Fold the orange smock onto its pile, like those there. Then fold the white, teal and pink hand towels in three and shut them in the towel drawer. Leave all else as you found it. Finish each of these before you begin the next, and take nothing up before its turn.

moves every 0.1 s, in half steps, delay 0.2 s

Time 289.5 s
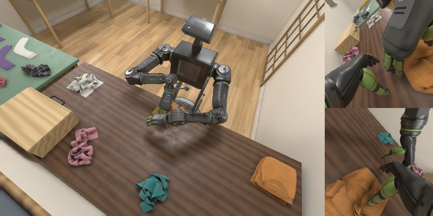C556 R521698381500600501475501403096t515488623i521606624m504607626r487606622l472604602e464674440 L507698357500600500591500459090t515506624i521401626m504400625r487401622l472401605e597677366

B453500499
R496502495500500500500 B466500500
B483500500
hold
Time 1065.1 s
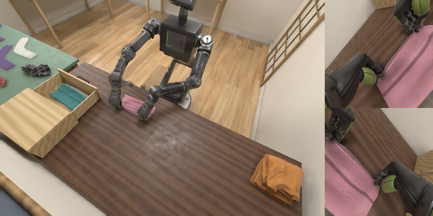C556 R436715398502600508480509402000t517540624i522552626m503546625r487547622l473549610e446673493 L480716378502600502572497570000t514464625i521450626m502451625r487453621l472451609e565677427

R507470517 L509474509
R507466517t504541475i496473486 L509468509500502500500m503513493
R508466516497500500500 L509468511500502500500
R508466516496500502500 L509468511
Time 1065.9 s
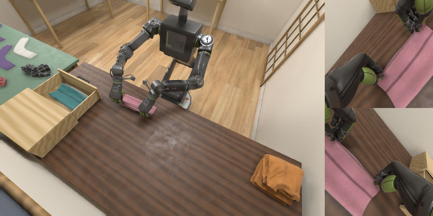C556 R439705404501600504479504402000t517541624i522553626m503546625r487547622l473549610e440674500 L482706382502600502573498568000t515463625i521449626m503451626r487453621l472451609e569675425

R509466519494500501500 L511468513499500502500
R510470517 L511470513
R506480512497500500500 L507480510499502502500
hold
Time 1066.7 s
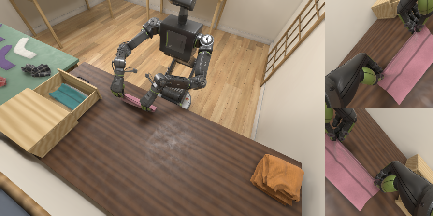C556 R441697408500600500479500402000t517541624i522553626m503546625r487547622l473549610e437674504 L484698385500600500574500567000t515463625i521449626m503451626r487453621l472451609e572674423

R502494504 L503494502
R507476510 L509476509
R514454518497498500500 L513456517497500500500
R518444520 L516444522496500502500
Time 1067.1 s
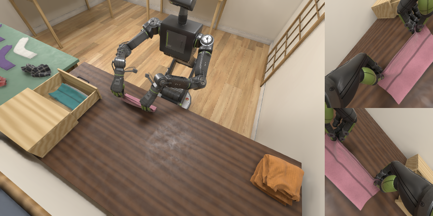C556 R441696409500600500479500402000t517541624i522553626m503546625r487547622l473549610e437674504 L485698386500600500574500567000t515463625i521449626m503451626r487453621l472451609e572674423

R519444521497498500500 L518442523498500503500
R519444521 L516444522
R518442520497500500500 L516444519499500502500
R519442518497500500500 L516442516e509474491
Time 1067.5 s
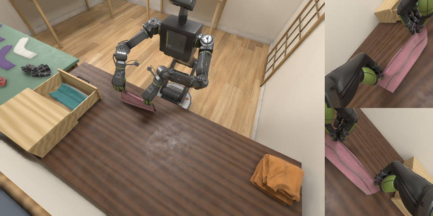C556 R445685413500600498480498402000t517541624i522553626m503546625r487547622l473549610e435671504 L488686390498600498574502568000t515463625i521449626m503451626r487453621l472451609e574671422

R518444516497500500500 L518444516499500502500e509474491
R520444514497500500500 L520442514498500503500e506474492
R521442512e497466490 L518444513
R518444513497500500500e497470493 L518442513497500500500
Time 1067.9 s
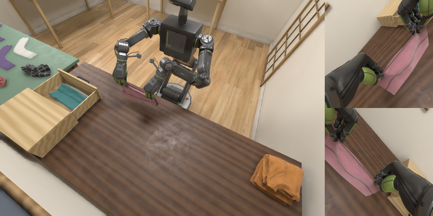C556 R449673416499600496480496402000t517541624i522553626m503546625r487547622l473549610e434667504 L491675393497600497574504568000t515463625i521449626m503451626r487453621l472451609e576666420

R518442513 L518442513497500500500
R520444514497500500500 L518442513499502502500
R520442514 L519444511499502502500
R518442513497500500500 L521444512498500503500
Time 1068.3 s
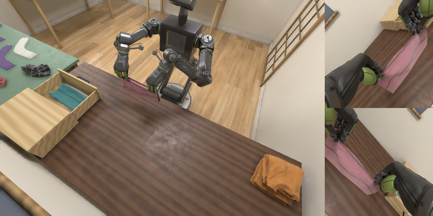C556 R453660419499600493480493402000t517541624i522553626m503546625r487547622l473549610e434659501 L495661395495600495574506567000t515463625i521449626m503451626r487453621l472451609e577659418

R516446512 L518446513
R510466510499498502500 L511466508
R504488505 L504486505
R499498502500500500500
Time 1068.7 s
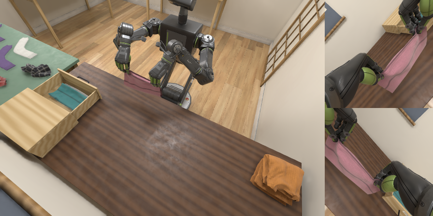C556 R456650421499600492480492402000t517541624i522553626m503546625r487547622l473549610e434654499 L498651397494600494573509567000t515463625i521449626m503451626r487453621l472451609e577655418

hold
R502498501
L502498501
hold
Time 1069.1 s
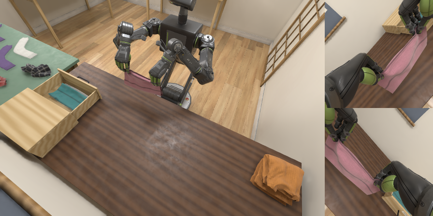C556 R456650421498600492480492402000t517541624i522553626m503546625r487547622l473549610e435654499 L498651398494600495573508567000t515463625i521449626m503451626r487453621l472451609e577654418

hold
R500498503 B501497500
B503491500
B506484500
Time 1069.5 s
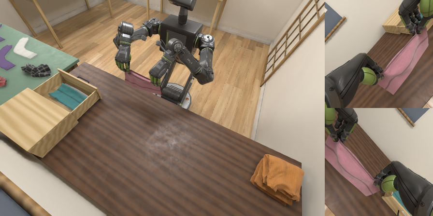C556 R456650421498600492480492402000t517541624i522553626m503546625r487547622l473549610e434654499 L498651397494600495573508567000t515463625i521449626m503451626r487453621l472451609e576654418

B509475500
B511467500
B514460500
B516455500
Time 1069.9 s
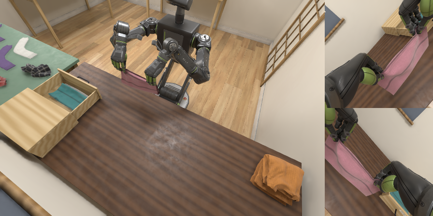C556 R448650422498600492480492402000t517541624i522553626m503546625r487547622l473549610e428654500 L490651399494600495573508567000t515463625i521449626m503451626r487453621l472451609e570654419

B518449500
B520444500
B522440500
B522437500
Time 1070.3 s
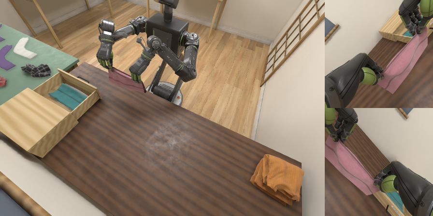C556 R427650426498600492480492402000t517541624i522553626m503546625r487547622l473549610e408654504 L469651403494600495573508567000t515463625i521449626m503451626r487453621l472451609e550654423

B523435500
B523434500
B523434500
B523434500
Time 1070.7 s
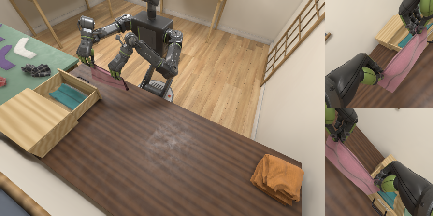C556 R393650432498600492480492402000t517541624i522553626m503546625r487547622l473549610e372654510 L435651409494600495574508567000t515463625i521449626m503451626r487453621l472451609e514654429

B523436500
B522439500
B520443500
B519447500
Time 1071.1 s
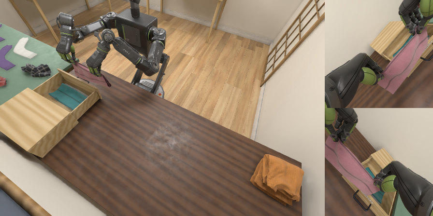C556 R364650437498600492480492402000t517541624i522553626m503546625r487547622l473549610e343654516 L406651414494600494573508567000t515463625i521449626m503451626r487453621l472451609e485654434

B517452500
B515458500
B512464500
B510472500
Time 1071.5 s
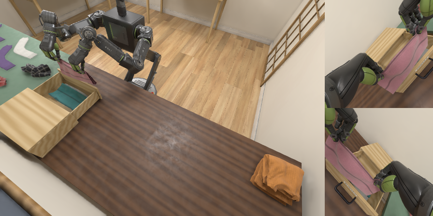C556 R344650441499600492480492402000t517541624i522553626m503546625r487547622l473549610e325654519 L386651418494600494574508567000t515463625i521449626m503451626r487453621l472451609e467654437

B507479500
B505487500
hold
hold
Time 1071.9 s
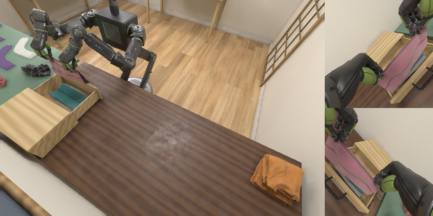C556 R332650443499600492480492402000t517541624i522553626m503546625r487547622l473549610e312653521 L374651420494600494573508567000t515463625i521449626m503451626r487453621l472451609e454654440

hold
hold
hold
hold
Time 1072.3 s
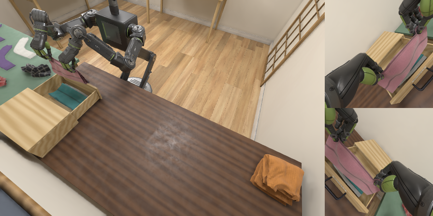C556 R332650443498600492481492402000t517541624i522553626m503546625r487547622l473549610e310654521 L374651420494600495573508567000t515463625i521449626m503451626r487453621l472451609e453654440

hold
hold
hold
hold
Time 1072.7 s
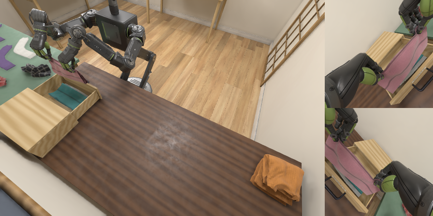C556 R332650443498600492480492402000t517541624i522553626m503546625r487547622l473549610e310654521 L374651420494600495573508567000t515463625i521449626m503451626r487453621l472451609e453654440

R495508497 L495508497
R490520490 L490520490
R488526486 L488526486
R488526486 L486526485
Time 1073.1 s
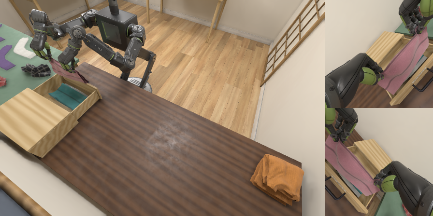C556 R331652442498600492480492402000t517541624i522553626m503546625r487547622l473549610e310655522 L373653419494600495574508567000t515463625i521449626m503451626r487453621l472451609e452655440

R489526487497502500500 L489524487499500502500
R491526491 L491526491
R495530494 L495530494
R498530496500500500500 L498530496
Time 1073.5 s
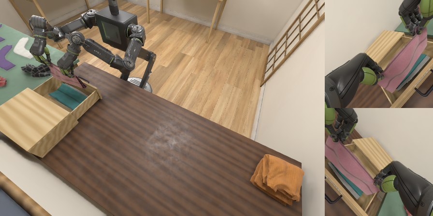C556 R328658439498600491479491403000t517541624i522553626m503546625r487547622l473549610e310659523 L370659415494600494574508567000t515463625i521449626m503451626r487453621l472451609e452658441

R500532500 L500532500
R500534503 L500534500500502500500
R500536503503500500500 L502534501501502498500
R500534500 L502534501
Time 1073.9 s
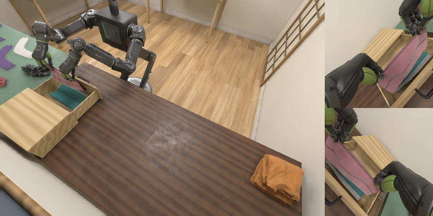C556 R328666438498600491479491403000t517541624i522553626m503546625r487547622l473549610e310663524 L369667415494600494574508567000t515463625i521449626m503451626r487453621l472451609e453663441

R500534500 L500534500
R500532500 L500532497
R500530497503500500500 L498530496501500498500
R497528493 L496528495502500497500
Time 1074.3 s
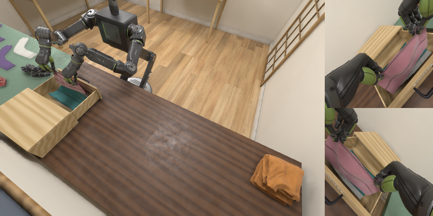C556 R327674438499600493479493402000t517541624i522553626m503546625r487547622l473549610e310668526 L369675414494600495574508567000t515463625i521449626m503451626r487453621l472451609e455668442

R496528492504500498500 L496528492503500495500
R495526489506500499500 L494526491
R493524485 L492526487504500498500
R492524484503500500500 L492524484504500498500
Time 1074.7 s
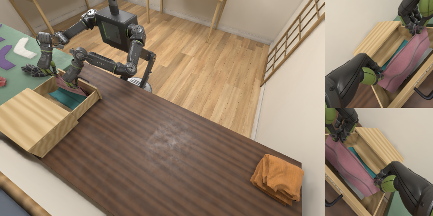C556 R326680436499600496479496402000t517541624i522553626m503546625r487547622l473549610e311670525 L368681412497600497574504567000t515463625i521449626m503451626r487453621l472451609e454670443

R490524483504500498500 L488522482502500497500
R490522483506500499500 L488522482502500497500
R488522482 L490522480502500497500
R490522480503500500500 L488522482502500497500
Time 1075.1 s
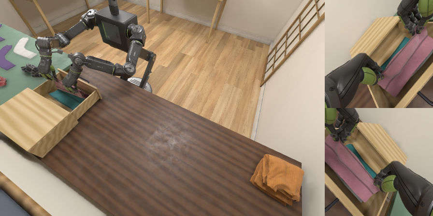C556 R324685432500600499479499402000t517541624i522553626m503546625r487547622l473549610e312670524 L366686409499600499574501567000t515463625i521449626m503451626r487453621l472451609e452670443

R491522481504500501500 L490522483502500497500
R490520483504500501500 L490522483502500497500
R490520483503500500500 L490520483502500497500
R490522483504500498500 L490520483502498497500
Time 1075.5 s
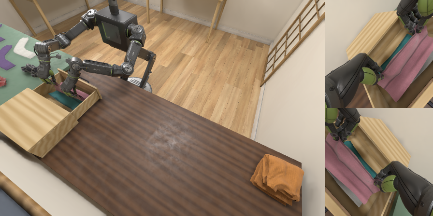C556 R321691428500600503479503402000t517541624i522553626m503546625r487547622l473549610e315670520 L363692404502600502574497567000t515463625i521449626m503451626r487453621l472451609e447670444

R490520483 L490520483
R492520484503500500500 L492520484502500497500
R492520487504500501500 L492518484
R492518487504500501500 L492518487502500497500
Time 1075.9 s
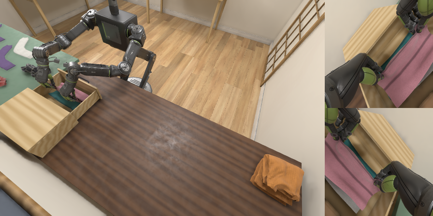C556 R319696424502600506480506402000t517541624i522553626m503546625r487547622l473549610e318670517 L361697400505600504574493567000t515463625i521449626m503451626r487453621l472451609e443669445

R492516487503500500500 L494518488502500497500
R494514488503500500500 L493514490502500497500
R497508493503500500500 L496508495
hold
